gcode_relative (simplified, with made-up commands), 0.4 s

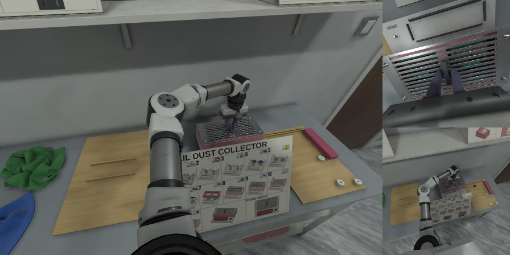R 789 -326 109, -1 0 -100, 0 100 0, 22. Base. Camera 251 -18 673, 70 -15 -70, -21 -98 0

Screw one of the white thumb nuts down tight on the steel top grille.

G91 G1 X0.0 Y0.2 Z29.6
